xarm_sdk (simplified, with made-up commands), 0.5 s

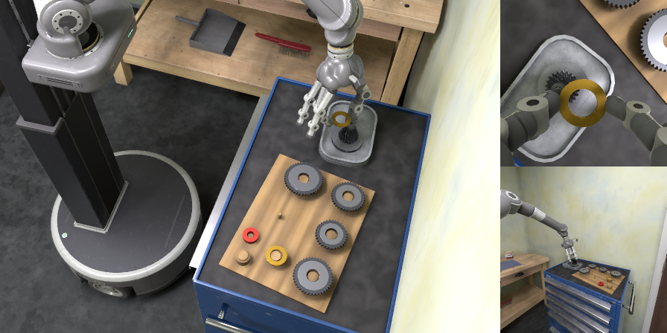R 755 19 124, 18 -28 -94, -83 -56 1, 44, tips 0 -36 176, 30 98 175, 0 31 178, -30 99 175. Base. Camera 739 -867 1210, -13 52 -84, 97 25 0
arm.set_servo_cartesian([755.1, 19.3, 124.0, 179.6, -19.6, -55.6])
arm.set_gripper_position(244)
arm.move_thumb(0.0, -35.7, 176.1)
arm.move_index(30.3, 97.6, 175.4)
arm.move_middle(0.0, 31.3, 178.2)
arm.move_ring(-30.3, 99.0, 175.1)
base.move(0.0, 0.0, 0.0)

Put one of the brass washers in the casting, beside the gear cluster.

arm.set_servo_cartesian([785.2, 92.3, 119.3, 179.9, -19.4, -57.9])
arm.set_gripper_position(162)
arm.move_thumb(0.0, -28.1, 174.3)
arm.move_index(30.3, 97.3, 175.6)
arm.move_middle(0.0, 18.8, 174.9)
arm.move_ring(-30.3, 98.8, 175.2)
base.move(-0.1, 0.0, 0.0)
